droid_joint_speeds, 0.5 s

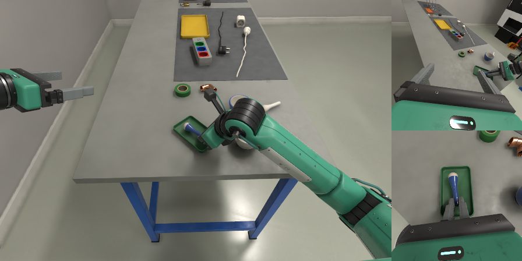R joints 35 28 -44 121 -143 86 12, 556 -70 877, 46 36 -81, 70 -71 9, 12. L joints 27 45 -4 128 -114 70 5, 575 246 1083, 70 -57 -42, -61 -79 4, 110. Torso joints 602. Camera 132 -6 1391, 66 -6 -75, -9 -100 0

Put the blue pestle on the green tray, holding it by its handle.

[-0.01, 0.00, 0.00, -0.01, -0.01, -0.02, 0.00, 1.00, 0.00, 0.00, 0.00, 0.00, 0.00, 0.00, 0.00, 0.00, 0.000]
